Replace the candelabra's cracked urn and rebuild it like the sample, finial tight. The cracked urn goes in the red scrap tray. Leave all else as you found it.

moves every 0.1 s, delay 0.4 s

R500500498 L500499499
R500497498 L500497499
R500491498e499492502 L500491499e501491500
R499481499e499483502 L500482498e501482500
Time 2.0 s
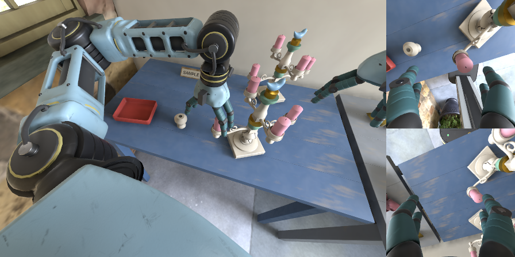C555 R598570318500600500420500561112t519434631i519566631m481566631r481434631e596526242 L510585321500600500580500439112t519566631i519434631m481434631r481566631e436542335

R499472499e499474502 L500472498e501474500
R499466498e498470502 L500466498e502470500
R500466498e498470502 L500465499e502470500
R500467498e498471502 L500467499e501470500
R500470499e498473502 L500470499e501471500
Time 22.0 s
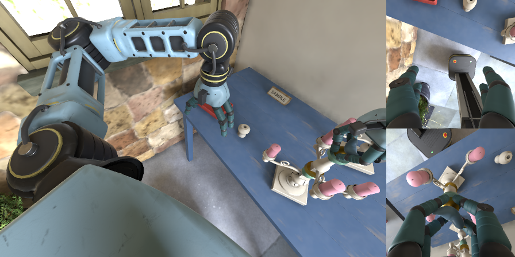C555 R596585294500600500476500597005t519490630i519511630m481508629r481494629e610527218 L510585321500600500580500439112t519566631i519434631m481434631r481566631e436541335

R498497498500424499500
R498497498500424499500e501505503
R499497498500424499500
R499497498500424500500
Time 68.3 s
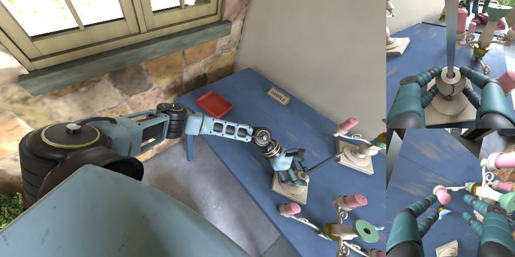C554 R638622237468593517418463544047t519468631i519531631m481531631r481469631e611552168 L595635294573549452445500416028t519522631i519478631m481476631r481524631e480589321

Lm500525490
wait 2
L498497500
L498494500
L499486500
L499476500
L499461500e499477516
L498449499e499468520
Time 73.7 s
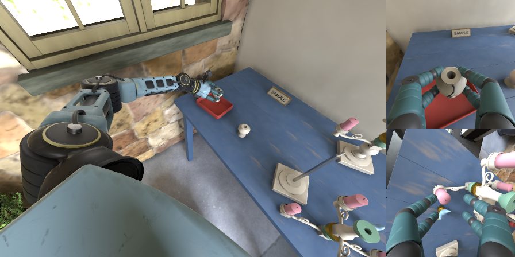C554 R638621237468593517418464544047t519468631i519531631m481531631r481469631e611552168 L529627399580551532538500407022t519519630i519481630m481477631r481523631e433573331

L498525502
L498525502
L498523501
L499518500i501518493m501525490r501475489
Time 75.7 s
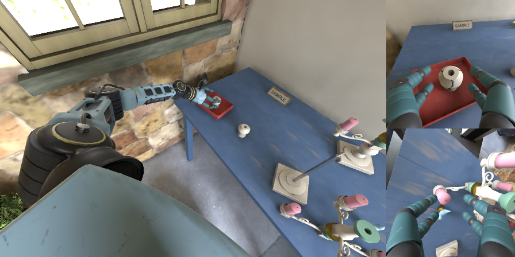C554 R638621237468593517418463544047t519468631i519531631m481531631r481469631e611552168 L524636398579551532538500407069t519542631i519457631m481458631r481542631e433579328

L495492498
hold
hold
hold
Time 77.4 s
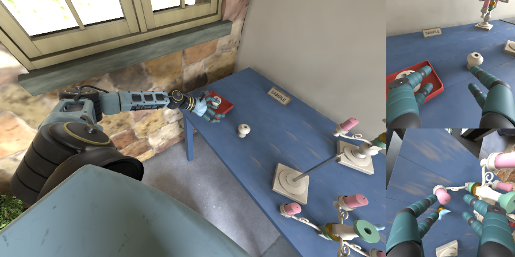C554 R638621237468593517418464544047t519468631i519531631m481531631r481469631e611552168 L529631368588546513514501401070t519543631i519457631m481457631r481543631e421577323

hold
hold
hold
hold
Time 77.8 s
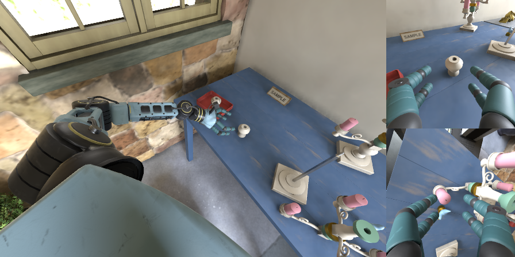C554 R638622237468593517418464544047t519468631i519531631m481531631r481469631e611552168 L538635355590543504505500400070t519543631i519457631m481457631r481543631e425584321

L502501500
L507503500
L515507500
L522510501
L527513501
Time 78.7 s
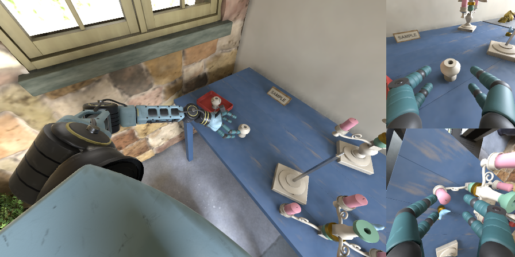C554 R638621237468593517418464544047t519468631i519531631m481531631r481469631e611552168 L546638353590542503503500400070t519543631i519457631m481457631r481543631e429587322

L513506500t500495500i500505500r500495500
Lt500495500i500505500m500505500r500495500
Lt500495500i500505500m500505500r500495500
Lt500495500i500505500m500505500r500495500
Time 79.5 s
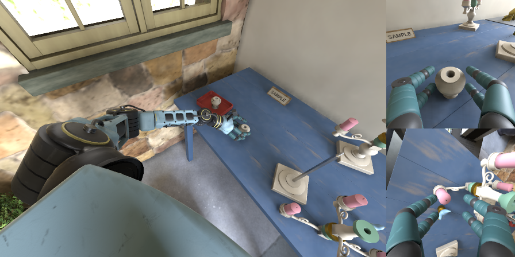C554 R638622237468593517418464544047t519468631i519531631m481531631r481469631e611552168 L558644353590542503503500400055t519535631i519464631m481464631r481537631e443594322

Lt500495500i500505500m500505500r500495500
Lt500494500i500505500m500505500r500495500
Lt500494500i500505500m500505500r500495500
Lt500494500i500505500m500505500r500495500
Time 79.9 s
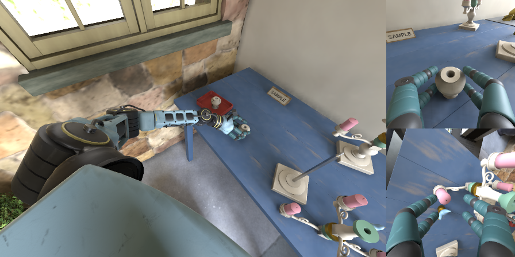C554 R638622237468593517418464544047t519468631i519531631m481531631r481469631e611552168 L558644353590543503503500400042t519528631i519470631m481470631r481530631e443594322

Lt500499500i500505500m500499500r500499500
L499500500i500505500
Li500505500
Li500506500m500501500
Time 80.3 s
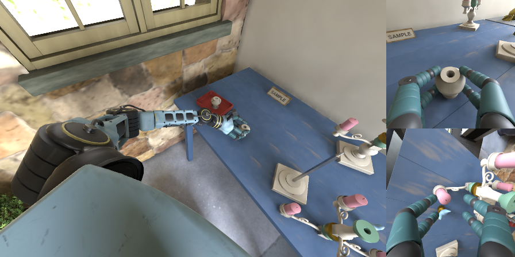C554 R638622237468593517418464544047t519468631i519531631m481531631r481469631e611552168 L558644353590543503503500400031t519522631i519475631m481474631r481526631e443594322

Li500506500
Li500507499
Li500508499r500499500
Li500508499
Li500508499
Li500509499m500499500
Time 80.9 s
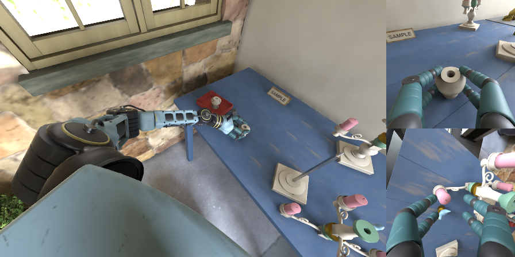C554 R638622237468593517418464544047t519468631i519531631m481531631r481469631e611552168 L558644354591542503503500400028t519523632i519479632m481474631r481526631e443594322

hold
Li500510498
Li500511498
Lr500498499
Li500511498
Li500512498r500498500
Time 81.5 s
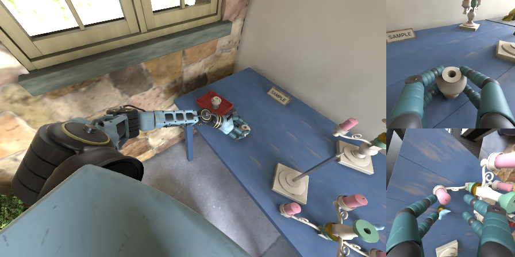C554 R638622237468593517418464544047t519468631i519531631m481531631r481469631e611552168 L558644354591542503503500400026t519524632i519481633m481474631r481527632e443594322

Lr500499500
Lt500495499i500511496m500504499r500495499
Lt499489496i500519491m500514496r500485496
Lt499483494i500527485m500522492r500475492
Lt500483493i500530483m500521492r500473491
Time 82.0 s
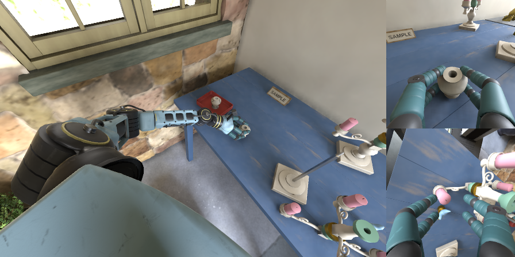C554 R638622237468593517418464544047t519468631i519531631m481531631r481469631e611552168 L558644354591542503503500400024t519524632i519484634m481474631r481529632e443594322

Lt500484494
Lt500485495i500527485
hold
hold
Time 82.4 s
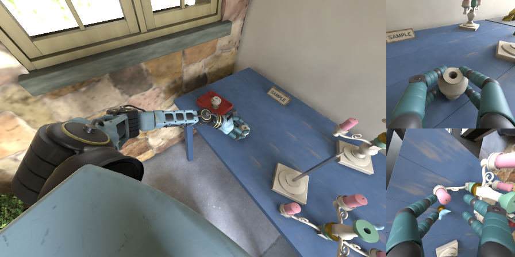C554 R638622237468593517418463544047t519468631i519531631m481531631r481469631e611552168 L558644354591542503503500400018t519522631i519487633m481479630r481528631e443594322

L499497500
L499493500
L499484500
L499475499t499491497i500520490m500512496r500482495
L503464494500502500500
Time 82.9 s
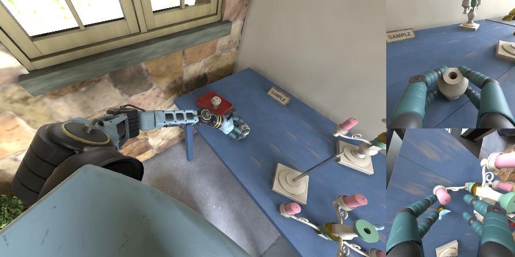C554 R638622237468593517418463544047t519468631i519531631m481531631r481469631e611552168 L558644354590543503503500400016t519521630i519488632m481480629r481527631e443593322

L506456489500503500500t499490497i500521490m500514496r500480494
L514449480500506500500t500488496i500524488m500517494r500477493e502464522
L520445472500507500500t500486496i500527486m500519493r500475492
L526442465500509500500t500486495m500520492r500474491
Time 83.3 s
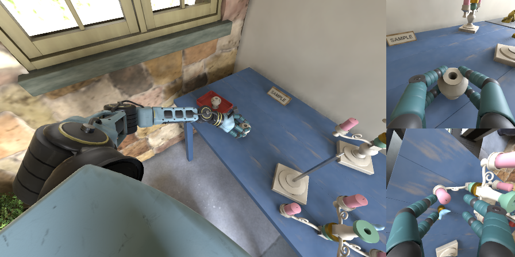C554 R638622237468593517418464544047t519468631i519531631m481531631r481469631e611552168 L558640353590543503503500400016t519520630i519488632m481480630r481528631e442591324

L528440460500510500500
L530439457499511500500
L530439455499512500500
L531440454500512501500
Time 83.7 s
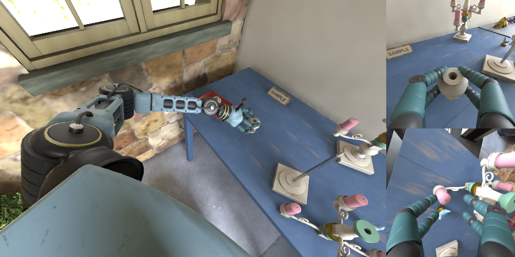C554 R638621237468593517418464544047t519468631i519531631m481531631r481469631e611552168 L563622347590543498497501400016t519520630i519488632m481479630r481527631e441579331

L531441453500512501500
L531443452500511500500
L530444450500511500500
L529448447500511500500
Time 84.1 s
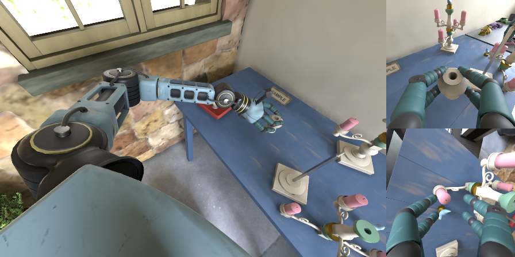C554 R638621237468593517418464544047t519468631i519531631m481531631r481469631e611552168 L572605335590543488487500401016t519520630i519488632m481479630r481527631e447570335

L528452445500511500500
L525461445500510500500
L521470449500509501500e538483493
L514481459
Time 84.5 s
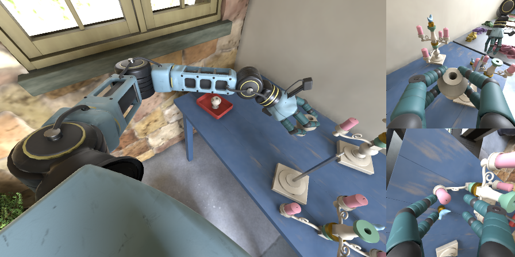C554 R638621237468593517418464544047t519468631i519531631m481531631r481469631e611552168 L584584317586544475472500404016t519520630i519488632m481479630r481527631e459564337

L508489471500504500500
L503495483
hold
hold
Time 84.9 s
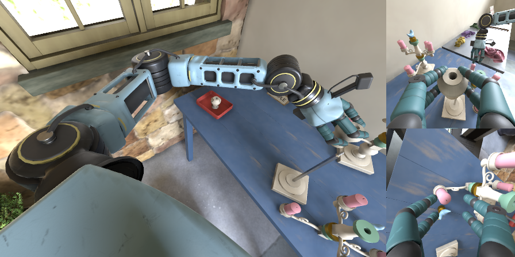C554 R638621237468593517418464544047t519468631i519531631m481531631r481469631e610552168 L593572300582545466462500408016t519520630i519488632m481479630r481527631e472558336

Lt499487496m500521491
hold
hold
L499500500
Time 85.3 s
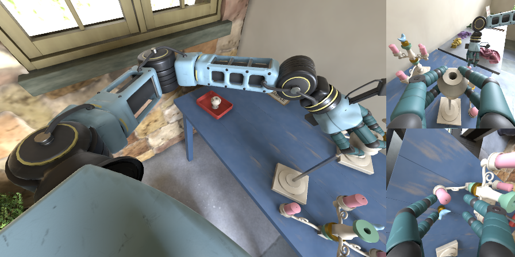C554 R638621237468593517418464544047t519468631i519531631m481531631r481469631e611552168 L595570294582545464460500408016t519520630i519488632m481479630r481527631e477556335

L499501501
L500504501
L500507501
L500510501
L500513500
L499517500
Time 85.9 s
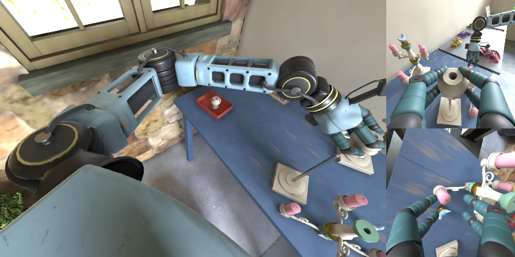C554 R638621237468593517418463544047t519468631i519531631m481531631r481469631e610552168 L595571294582545464460500408016t519520630i519488632m481480630r481527631e477556335

L499520500t500487496i500526487
L498525500
L498531500
L498539500
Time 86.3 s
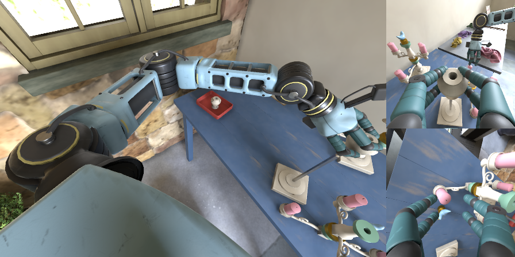C554 R638621237468593517418463544047t519468631i519531631m481531631r481469631e610552168 L596574295582545464460500409016t519520630i519488632m481480630r481527631e477557335

L499546499
L499550499
L499551499
L498552499
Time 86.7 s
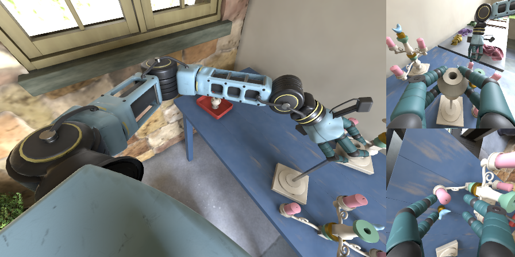C554 R638621237468593517418464544047t519468631i519531631m481531631r481469631e611552168 L596583295582545464460500409016t519520630i519488632m481480630r481527631e477561334

L499552499
L499552499
L499552499
L499550499
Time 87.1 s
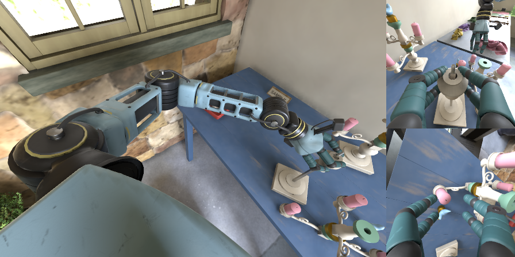C554 R638621237468593517418464544047t519468631i519531631m481531631r481469631e611552168 L596599295582545464460500409016t519520630i519488632m481480630r481527631e477569333

L499548499
L498542499
L499536499
L499527499500500500500
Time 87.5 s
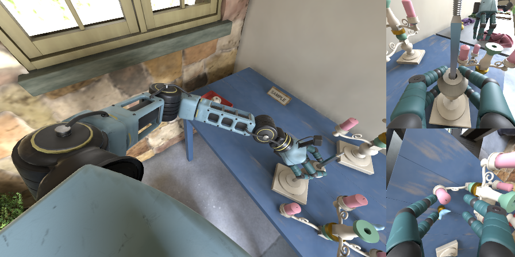C554 R638621237468593517418464544047t519468631i519531631m481531631r481469631e611552168 L596617295582545464459500409016t519520630i519488632m481480630r481527631e477577329

L499519499
L499512499
L499506499
hold
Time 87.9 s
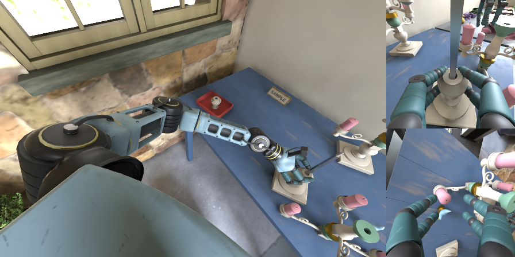C554 R638621237468593517418464544047t519468631i519531631m481531631r481469631e611552168 L596631295582545464459500409016t519520630i519488632m481480630r481527631e477586324

hold
hold
hold
L499501499t500494498i500513495m500511496r500487497
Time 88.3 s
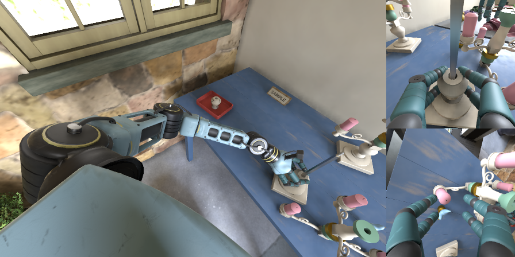C554 R638621237468593517418464544047t519468631i519531631m481531631r481469631e611552168 L596635295582545464459500409016t519520630i519488632m481480630r481527631e478590322

Lt499500500i500499500m500499500r500499500
Lt500502500i500498500m500498500r500502500
Lt500504500i500496500m500496500r500504500
Lt500511500i500485499m500490500r500511500
Lt500525500i500465497m500477501r500522500
Lt499521500i500464496m500483501r500515500
Lt499510500i500479497r500506500
Li500496500r500498500
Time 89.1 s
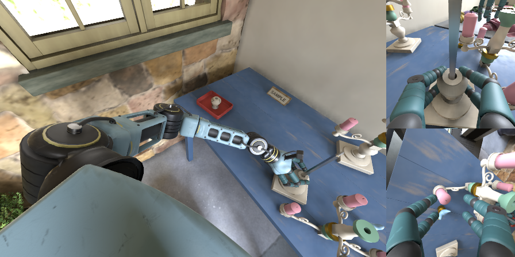C554 R638621237468593517418464544047t519468631i519531631m481531631r481469631e611552168 L596635295582545464459500409021t519522630i519485632m481476630r481529631e478590322

Li500504501
Li500505501
L498498500
L494496502
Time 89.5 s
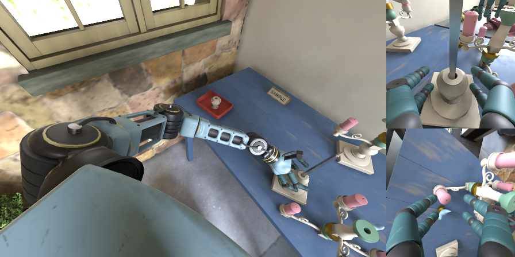C554 R638621237468593517418463544047t519468631i519531631m481531631r481469631e610552168 L596636295582545464459500409076t518544631i519452630m481458631r481546631e477590322

L488493505
L480489508t500488500i500513500m500511500r500488500
L472484512
L466478515500500501500t500498500i500504500m500503500r500497500e470480522
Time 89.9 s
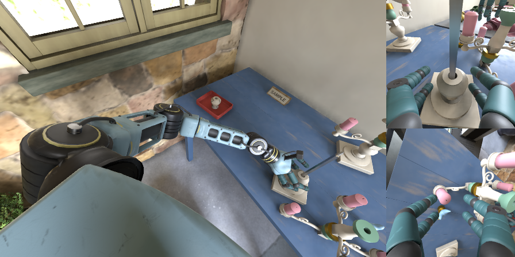C554 R638621237468593517418463544047t519468631i519531631m481531631r481469631e610552168 L596636295582545464459500409071t518543631i519456631m481458631r481543631e477590322

L463471518501499504500t500493499i500512499m500512498r500489498e468471525
L464464521502498509500t500496500i500505500m500505500r500495500e472460526
L468456522502497514500t500490499i500514498m500514498r500486498
L474452519502494519500t500501501i500498501m500498501r500501501
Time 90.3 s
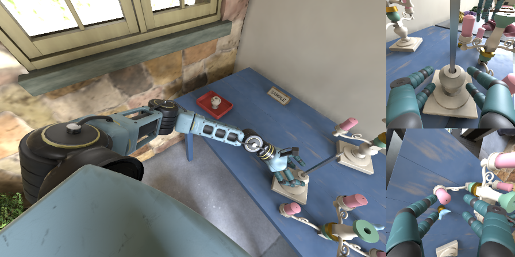C554 R638621237468593517418463544047t519468631i519531631m481531631r481469631e610552168 L591633297582545464460500409054t518535631i519464631m481464631r481536631e472588325

L480452515501490524500
L485459507500485527500m500494501r500506501
L490467499498481527500
L494478489496477527500
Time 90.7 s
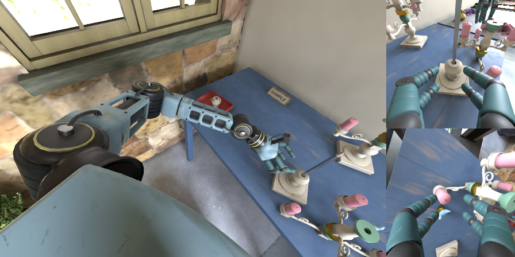C554 R638621237468593517418463544047t519468631i519531631m481531631r481469631e611552168 L581624303580550466461499408042t518530631i519472630m481471630r481529631e462576333

L497487480494474525500
L500495472492471524500
L502502467490469523500
L504509462488467521500
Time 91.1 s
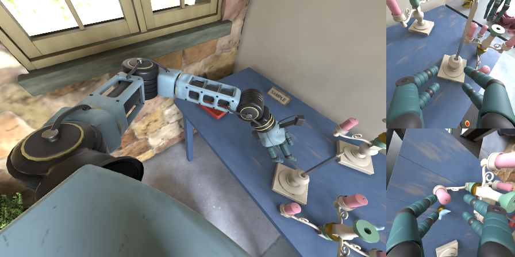C554 R638621237468593517418463544047t519468631i519531631m481531631r481469631e611552168 L574609307566572476477489403045t518531631i519470631m481470631r481530631e464562337

L506515457486466519500
L508520452484464516500
L509524449482463514500
L509526449482463512500
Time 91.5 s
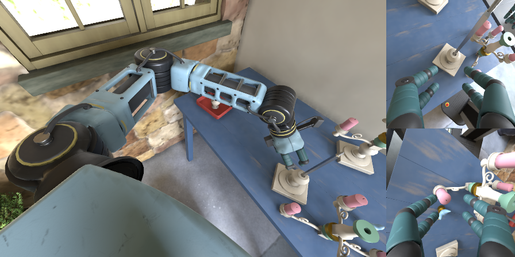C554 R638621237468593517418464544047t519468631i519531631m481531631r481469631e611552168 L574607300549586487512479403046t518532631i519469631m481469631r481531631e476556336

L508525453483466509500
L507521461486472506500e521515481
L504515472489479503500
L502508483493487501500
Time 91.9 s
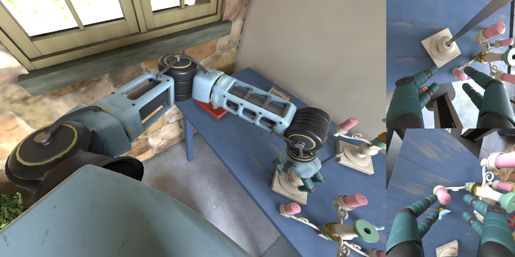C554 R638621237468593517418464544047t519468631i519531631m481531631r481469631e610552168 L576613285535593488553469421046t518532631i519469631m481469631r481531631e490558329

L500504492
hold
hold
L499500500500500500500
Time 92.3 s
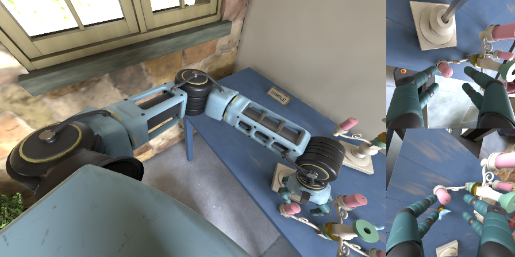C554 R638621237468593517418464544047t519468631i519531631m481531631r481469631e610552168 L579620272532593484577465447046t518532631i519469631m481469631r481531631e498563323

hold
hold
L498499500
hold
R498501500 L498501500
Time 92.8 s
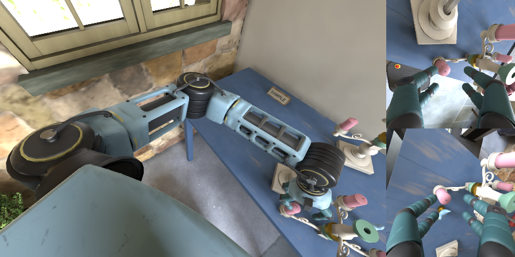C554 R638621237468593517418463544047t519468631i519531631m481531631r481469631e610552168 L580622269533593482581463455046t518532631i519469631m481469631r481531631e498564322

R498504500 L498504500
R498510500 L498510500
R498517500 L498517499
R499524500 L499525499
R499530500 L499531499
R500534500 L499534499
R499536500e506503513 L498535500
